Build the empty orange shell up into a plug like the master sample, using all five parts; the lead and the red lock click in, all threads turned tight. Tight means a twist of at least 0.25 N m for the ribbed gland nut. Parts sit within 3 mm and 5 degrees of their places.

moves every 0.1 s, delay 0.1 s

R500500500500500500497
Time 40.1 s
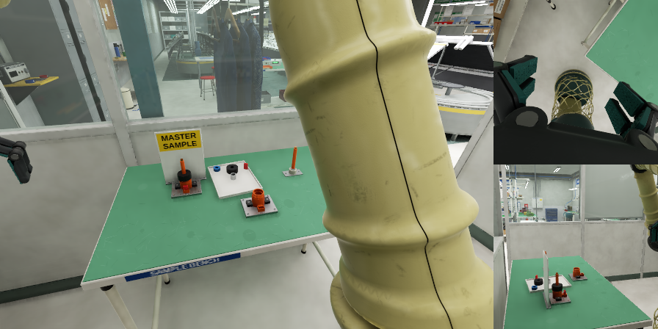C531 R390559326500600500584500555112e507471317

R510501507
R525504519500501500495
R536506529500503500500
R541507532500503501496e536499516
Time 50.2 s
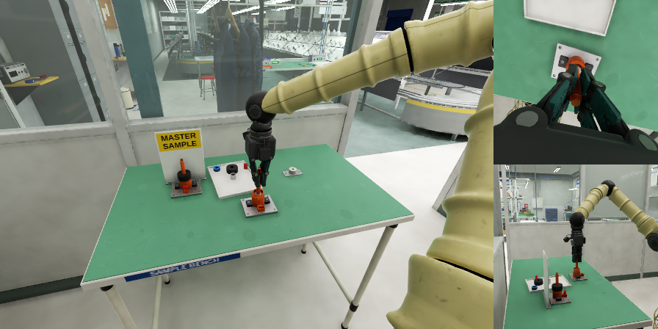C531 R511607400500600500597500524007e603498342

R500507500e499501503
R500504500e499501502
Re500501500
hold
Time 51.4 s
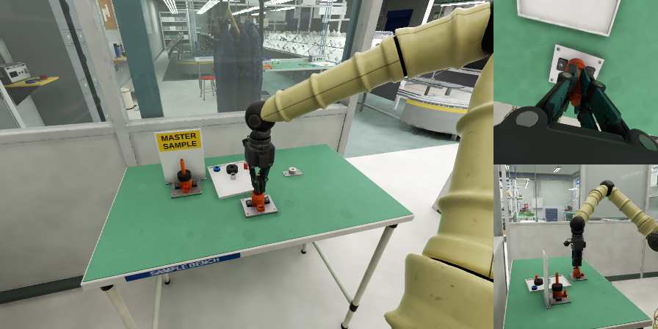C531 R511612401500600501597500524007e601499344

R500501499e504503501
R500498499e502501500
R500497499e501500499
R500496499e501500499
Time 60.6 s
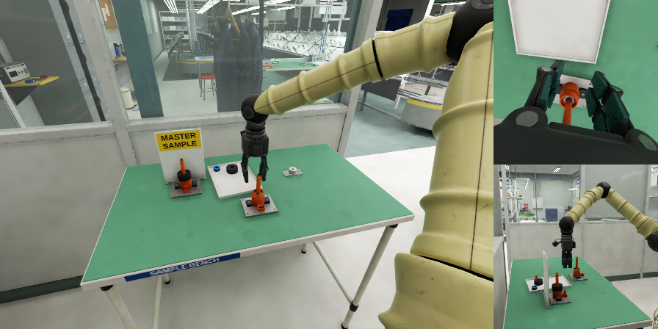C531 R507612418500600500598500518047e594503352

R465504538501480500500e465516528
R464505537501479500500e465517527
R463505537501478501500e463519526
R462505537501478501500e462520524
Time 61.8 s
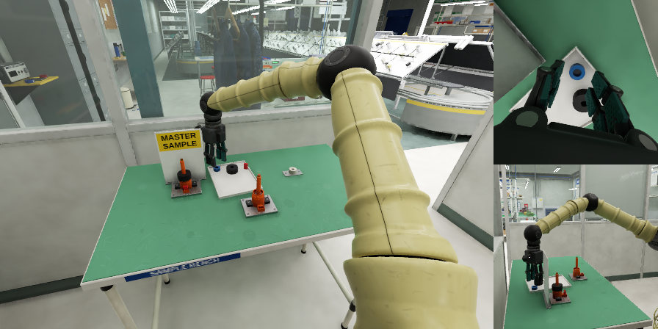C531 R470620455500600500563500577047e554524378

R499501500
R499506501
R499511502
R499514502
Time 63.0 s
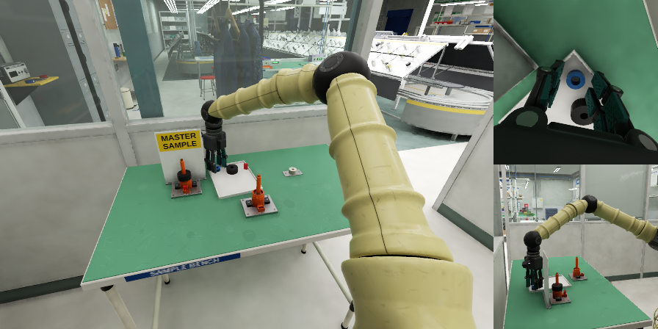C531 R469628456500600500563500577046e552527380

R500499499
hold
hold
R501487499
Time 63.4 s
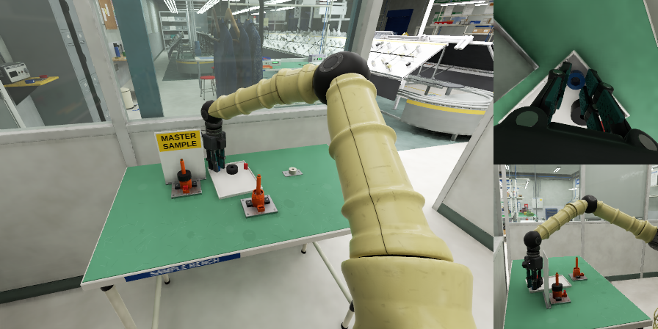C531 R469628456500600500563500577026e552527380

R503474497e508490494
R510468490500502500500e517485490
R518470482500504500500e524481487
R523472474500506500500e532477483
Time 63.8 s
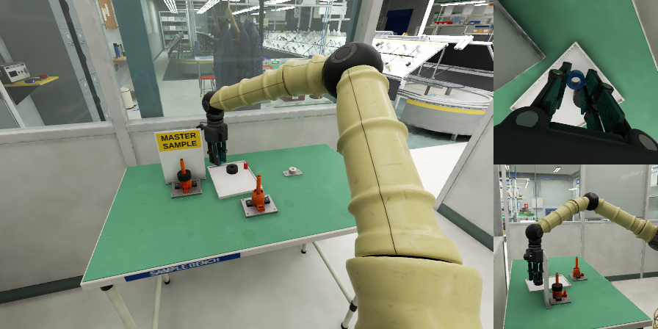C531 R473617453499600501565500576025e556522377

R526474467499508499500e536477480
R527476463499509499500e537478478
R527478462499510499500e537480476
R527478461499511500500e536481475
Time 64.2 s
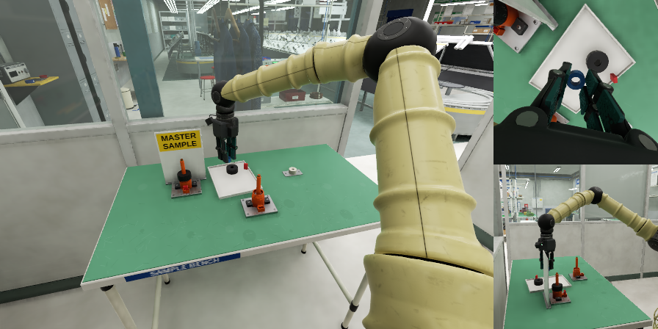C531 R484606439499600501574500568025e572512369

R527478461499511500500e535482474
R527477460499510499500e535484473
R526478460499510499500e534487472
R526481462499511499500e532489473
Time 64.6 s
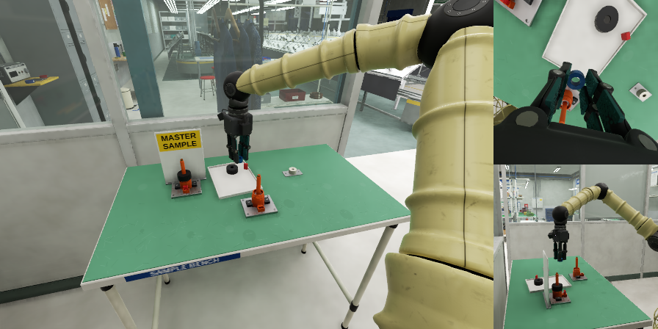C531 R496597422499600501583500555025e588505357

R525485464499511499500e531491474
R523493467499510500500e527495477
R520502471499510500500e523498481
R517506476499509499500e518499485
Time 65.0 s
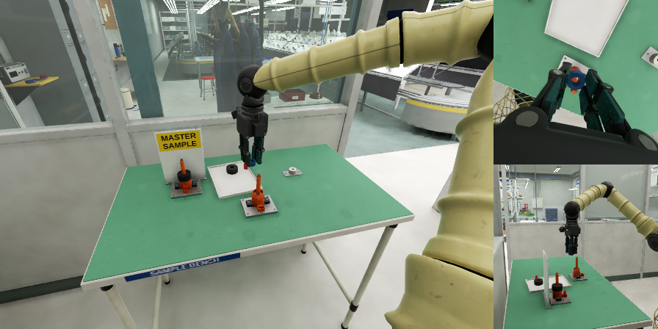C531 R506592407499600501591500541025e603501345

R514506481499507499500e513499489
R507504489499504499500
R502501496
hold
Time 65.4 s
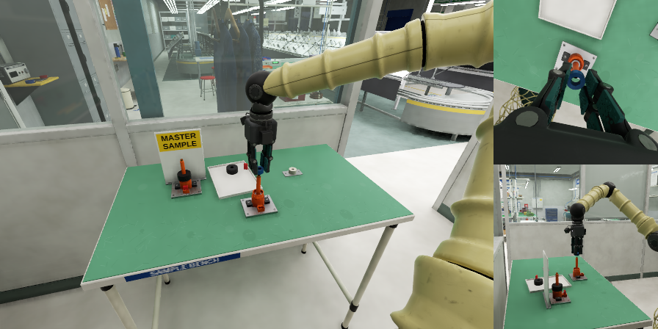C531 R511594401500600501594500533025e609501340

hold
R500502500
R499505499
R499508499
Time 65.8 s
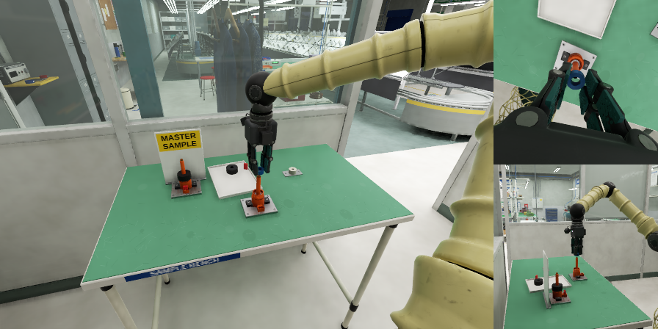C531 R511595401500600500594500533025e609501340

R500512500
R500518500e500507507
R499525500
R499528500
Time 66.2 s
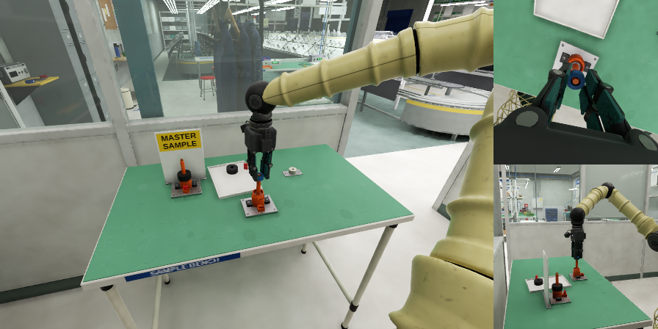C531 R511601401500600500594500533025e608502342

R500528500
R500523499e499508508
R500517500
R500512500
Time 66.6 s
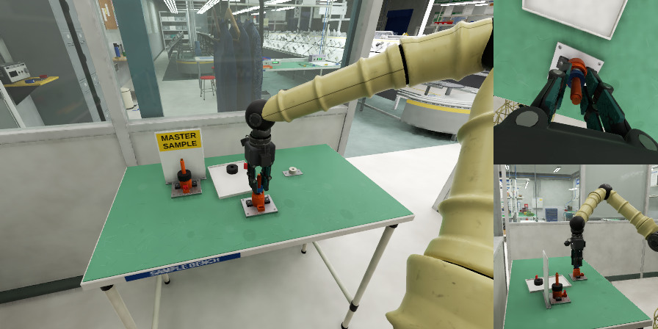C531 R511612401500600500594500533025e606504346

R499508499
R500505499
hold
hold
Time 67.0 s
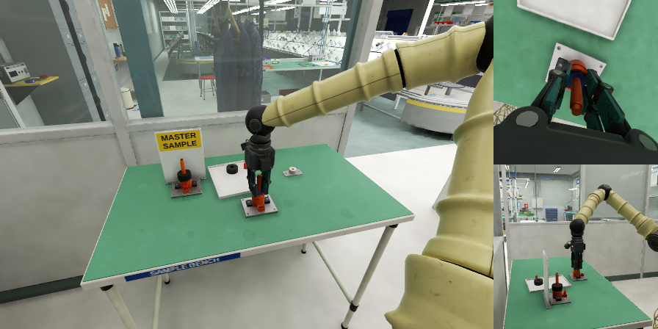C531 R511615401500600500594500533025e605505347

R500500500500500500516
hold
hold
hold
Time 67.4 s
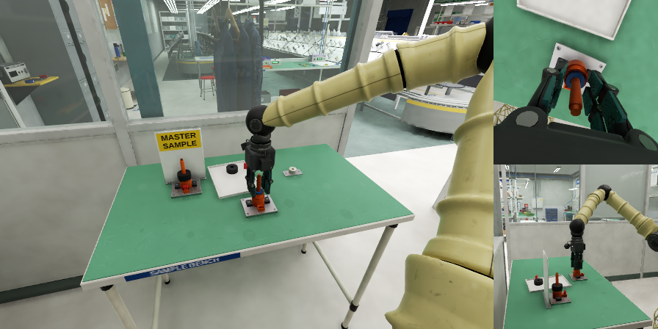C531 R511616401500600500594500533042e606506347

hold
hold
R495492514500497500503
R491486530500493500500e490505512
R491490537500483500500e490512518
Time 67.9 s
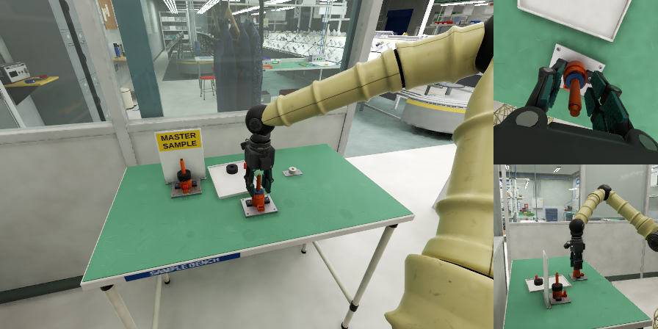C531 R510614403500600500594500535045e604506348

R493498538500473500500e492518520
R495502538500466500500e493521521
R496503537501463500497e493522520
R496503536501462500500e493520519
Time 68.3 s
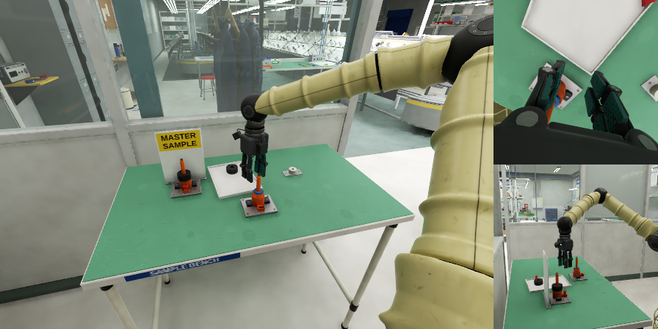C531 R507612420500600499574501567045e600513357

R497504536501461500500e491520518
R497504536501461500500e490518517
R496504536501461500497e488518517
R496504536501461500500e486516516
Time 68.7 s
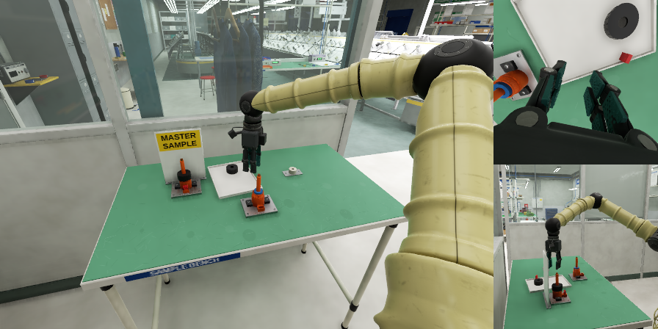C531 R506614436500600499525501597042e596522365

R496504536501461500500e485517516
R496504535501462500500e485517515
R497506533501463501500
R497509526501467501500
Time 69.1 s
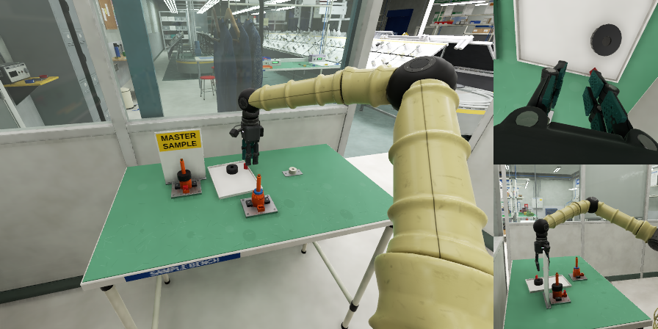C531 R504616452500600499466501594039e589529372

R498510518501473500497
R499506508501484500500
R499502501501495500500
hold
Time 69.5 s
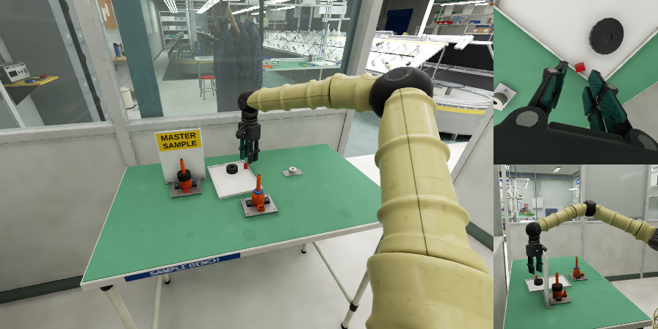C531 R504620460500600499432501574036e585534376

hold
hold
R500499500
hold
hold
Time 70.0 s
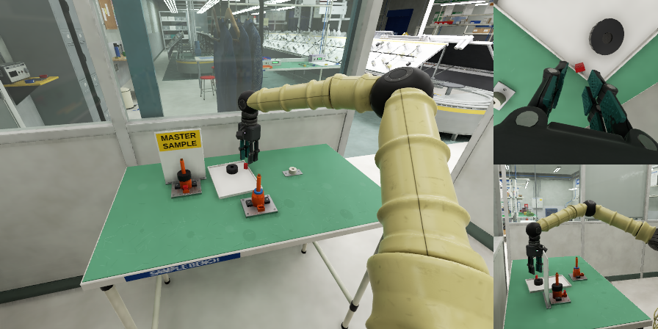C531 R504620461500600500432500574036e585534376

hold
R498499501500489500500
R496499502500477500500e499506503
R495499503501472500500e499508504
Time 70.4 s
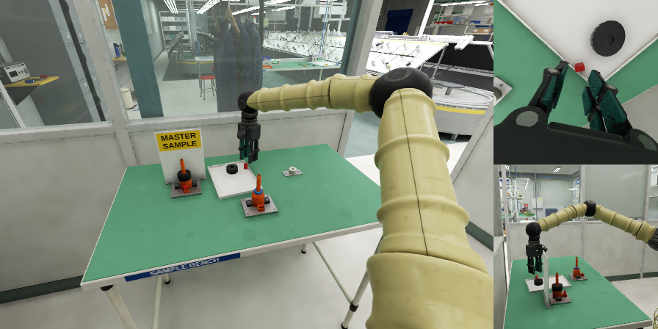C531 R503620461500600500424500565036e585534376

R496499503501472500500e500507503
R496499502500475500500e498506503
R497500501500479500500e499504502
R498500500500488500500
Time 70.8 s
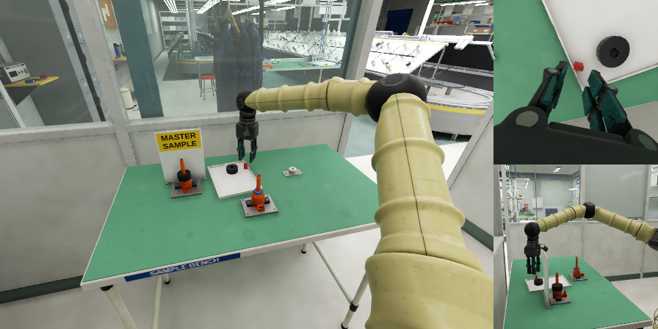C531 R502619462500600500405500530036e584537378

hold
hold
R500504500
R500509500
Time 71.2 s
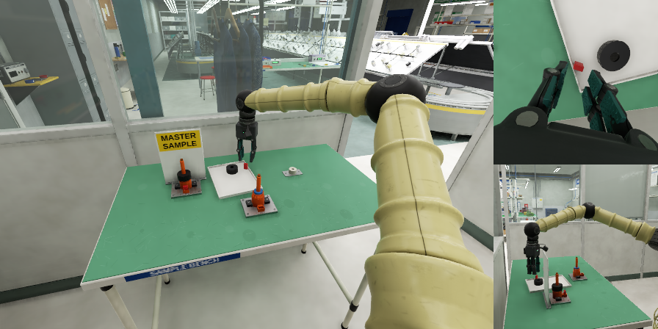C531 R501620463500600500403500524036e584538378

R500512500500501500500
R500511500
R499507499
R499503499
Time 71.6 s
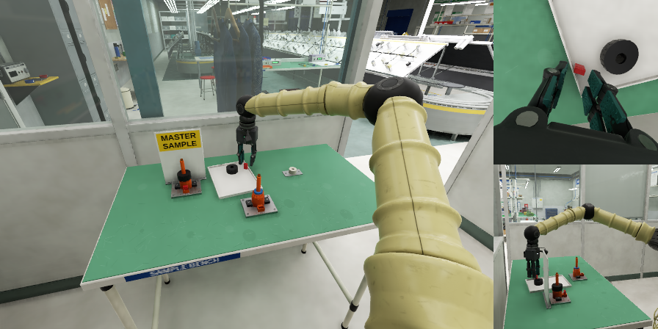C531 R502625463500600500403500525036e584539379

hold
R500500500501501500471
hold
R499499499500500500500
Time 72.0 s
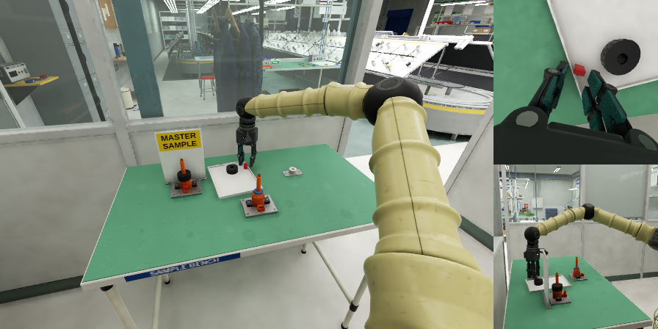C531 R502626463500600500403500526028e584539379

hold
hold
hold
R501488494500505500500
R502476486500512500500e511490492
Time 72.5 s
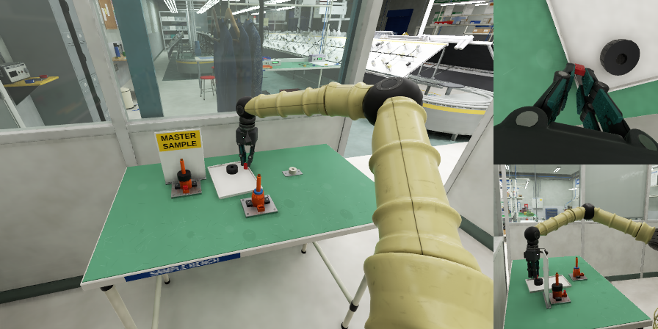C531 R501626463500600500403500526015e583539379

R503471474500522500500e518486488
R505474466499530500500e522483484
R506476461499535500500e522481482
R506477458499538500500e523482481
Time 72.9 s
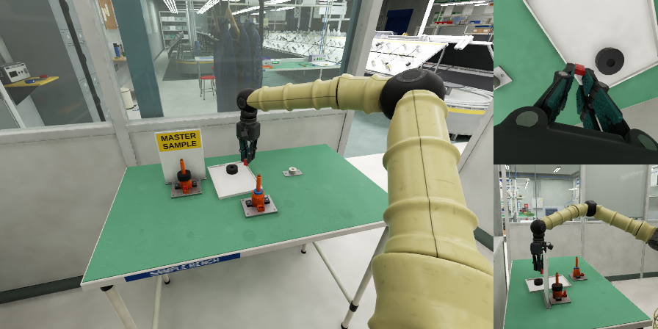C531 R503615453499600501416499554015e591533374

R506476457499539500500e522482480
R506476458498538500500e520483480
R506477458498538500500e519484480
R506477458499539499500e518483479
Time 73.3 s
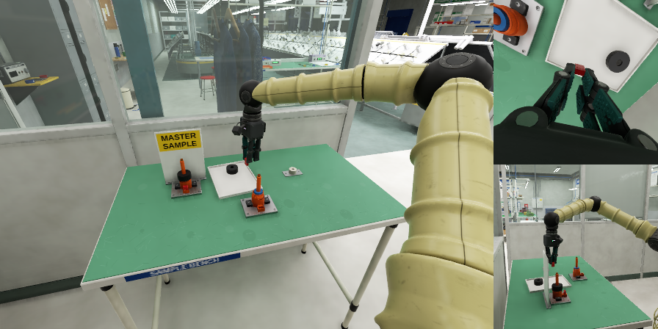C531 R506605435499600501460499591015e602526364

R506476457499539499500e517483478
R506476457498539500500e517483477
R506480456498539500500e517484476
R507484456499539500500e516485476
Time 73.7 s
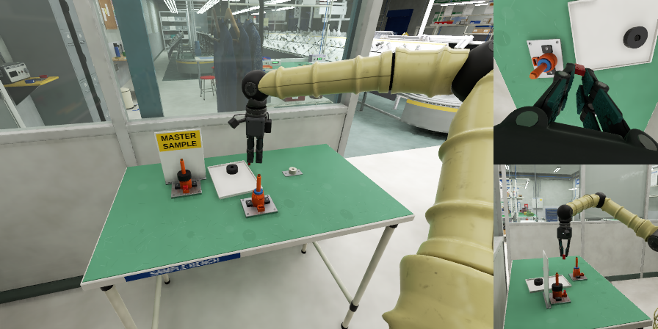C531 R508595416499600501517499599015e611519354

R508490455499539500500e517487475
R509497454499539500500e518492478
R508507460498538500500e522515492
R506516469498537500500e524539508
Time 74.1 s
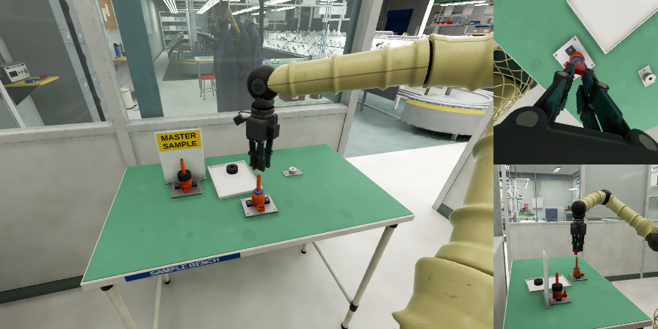C531 R512590397499600502569499572015e619514344

R505531482498533500500e519551518
R502542492499527500500e514552521
R500546497499517500500e508552522
R500543499500508500500e504543517
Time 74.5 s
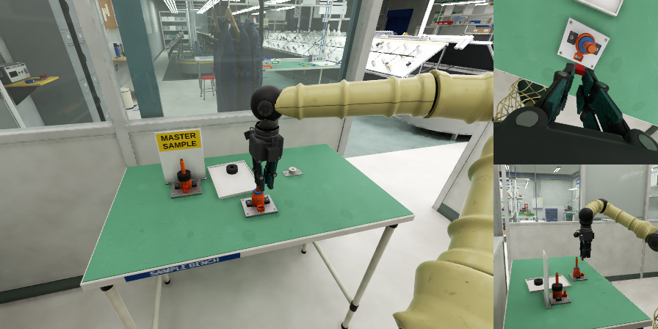C531 R514603387500600500595500530015e627533349

R500534499e502525509
R499522500e501511504
R499511499
hold
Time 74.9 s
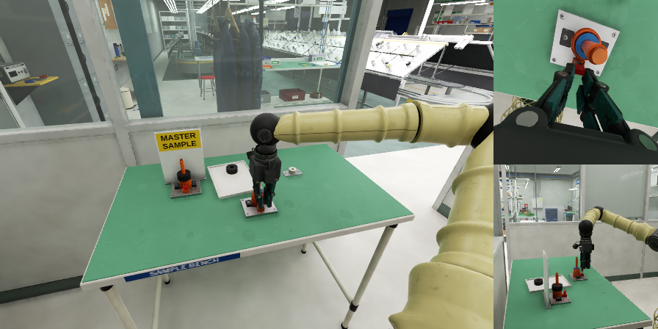C531 R514618387500600500597500523015e628545354

hold
hold
R499502499
R499504499
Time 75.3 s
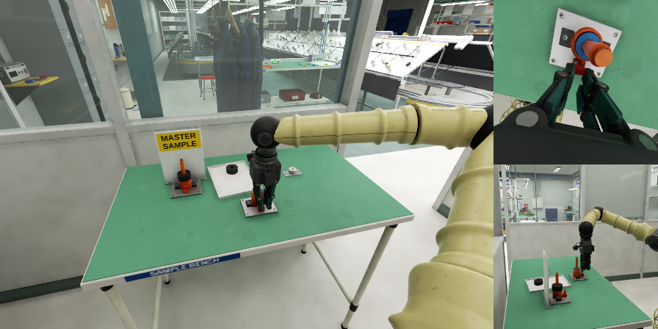C531 R514619387500600500597500523015e629546354

R500504500
R500504500
R500504499
R499504499
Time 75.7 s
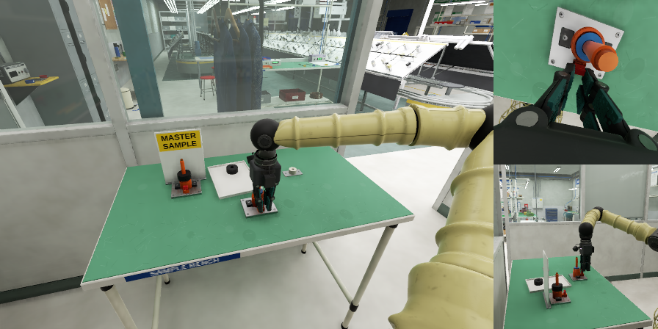C531 R514621387500600500597500523015e628546355

R499503500
R500503500
hold
hold
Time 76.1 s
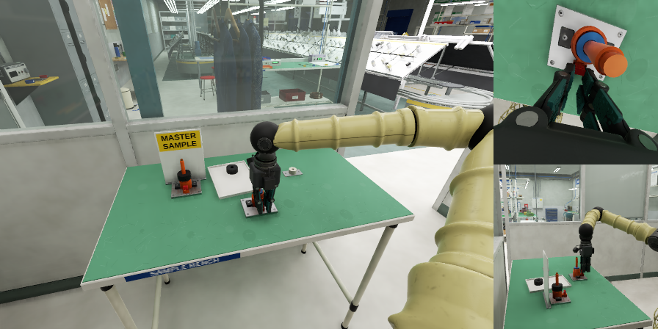C531 R514623387500600500597500523015e628546355

hold
R499503500
R499506499
R499508499
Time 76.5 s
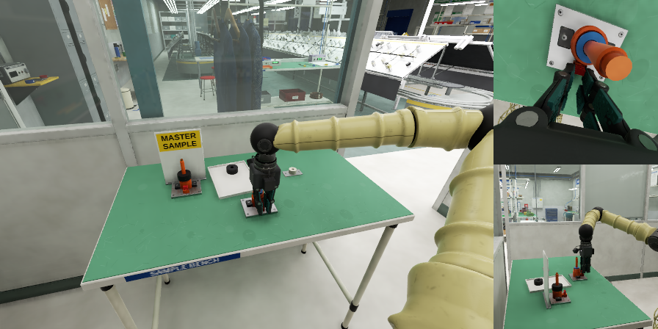C531 R514624387500600500597500523015e628546355

R500508499
R500509500
hold
R500505500
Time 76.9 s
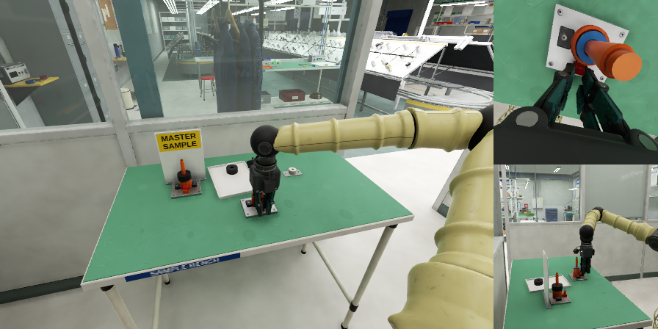C531 R514625388500600502597500524015e628546355

R500502500
R500500500
R500498499
R500497499
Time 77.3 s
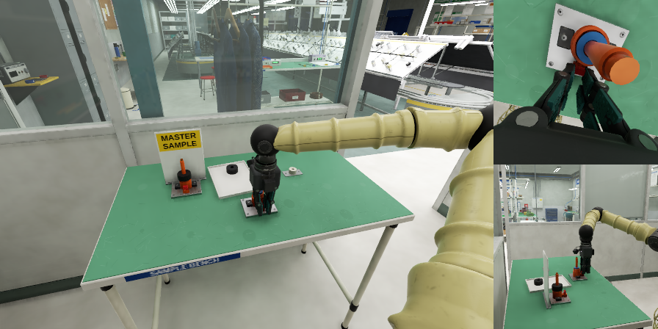C531 R514624387500600500597500524015e628546355

hold
hold
R499498499500500500515
R499499499
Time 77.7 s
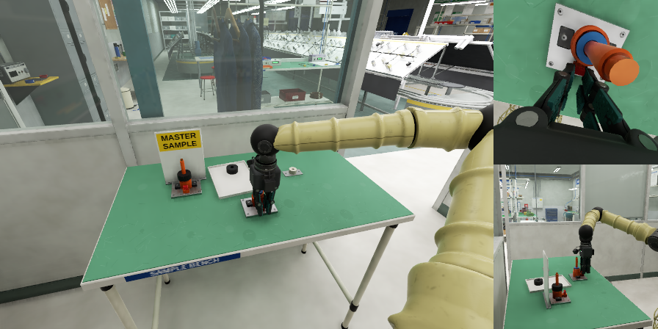C531 R514624387500600500597500524015e628546355

R500500500
R500501500
hold
hold
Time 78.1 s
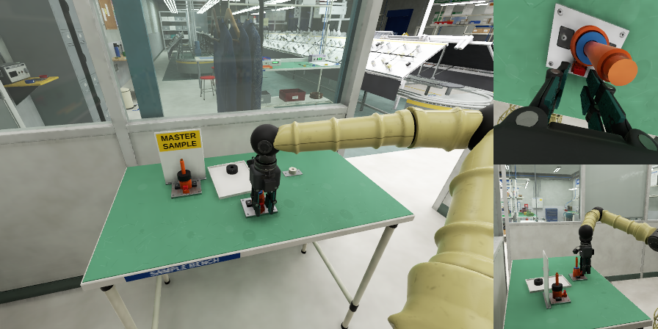C531 R514624387500600500597500524030e628546355

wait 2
R492490493
R483480487e487481503
R470480487e474471509
R460485490500498500503e463467514
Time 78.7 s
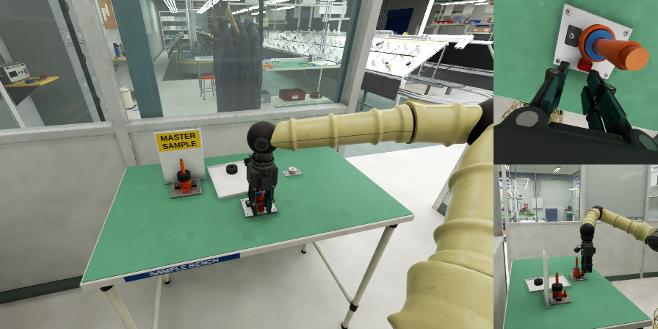C531 R510620385500600500597500524031e625542355

R462492502500491499503e463475516
R472496515500483500505e470486514
R483498530499475501500e479496512
R489499542500468501507e485504511
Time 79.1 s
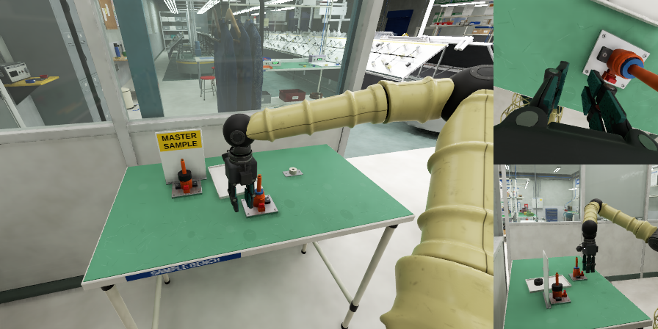C531 R496616386501600500593499536036e610531362

R492501547500464501500e487508512
R494501548500463500505e486509513
R495501548501464500500
R495502547501464500506
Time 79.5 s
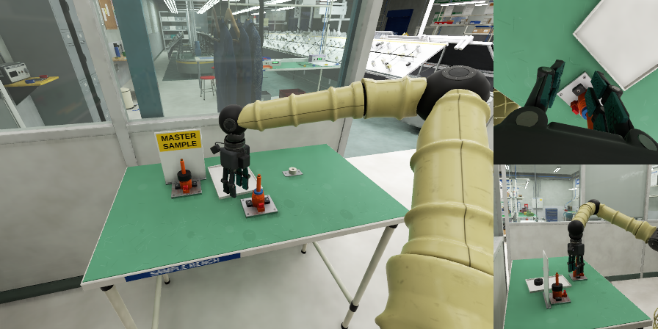C531 R492616405500600499563500578048e603533368

R494501548501463501500
R494501548501463501505e482509513
R495501549501463500500e480511514
R495501548502464500505e479510513
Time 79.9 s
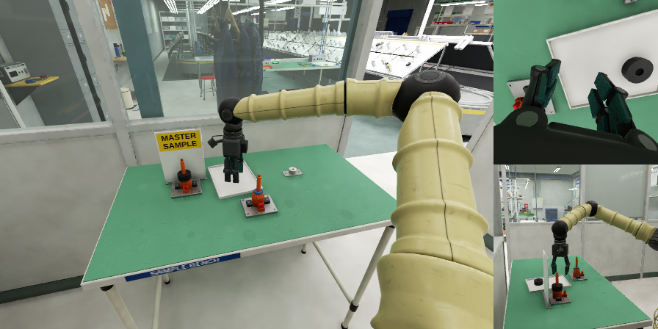C531 R489616426500600499512501599059e595536373

R494502547502464500500e477510513
R494503544501465500504e477510512
R496507536501469500500e480510511
R497509526501475500500e486510508
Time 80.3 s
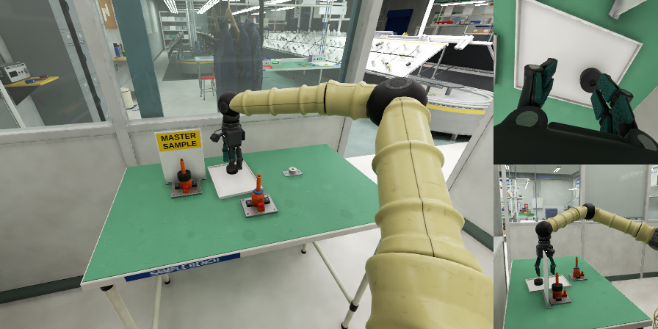C531 R487617446500600499459501591069e584540379

R499506514502486500500
hold
hold
R500499499500500500500
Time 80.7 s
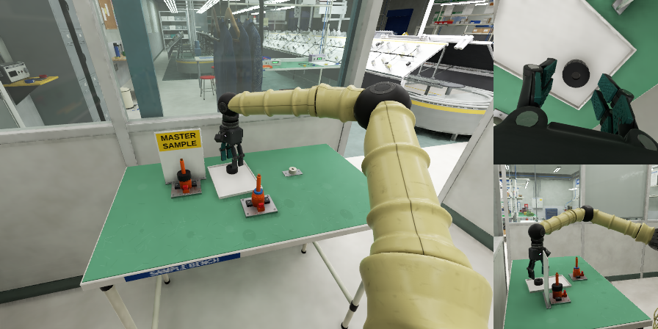C531 R486620453500600500439500579068e580543381

hold
hold
R500505500
R499511500
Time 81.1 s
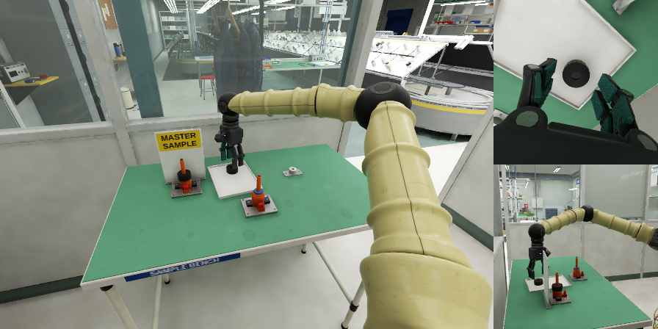C531 R486620453500600500438500579068e580543381

R499515501
R500514500
R500510499
R500505499
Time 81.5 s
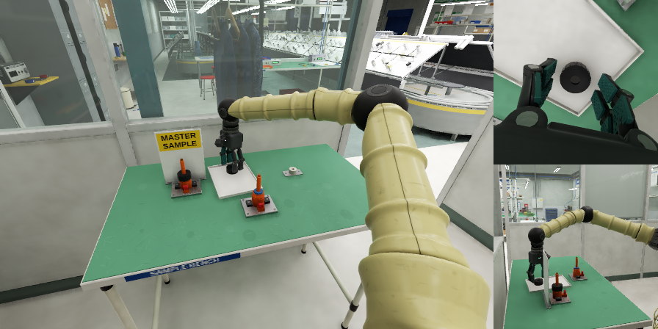C531 R486626454500600500438501579068e579544382

hold
hold
R499499500500500500465
hold
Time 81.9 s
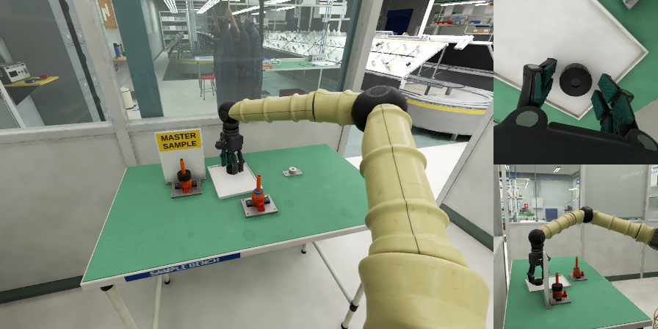C531 R486627454500600500439500579068e579545382

hold
R500500499
hold
hold
hold
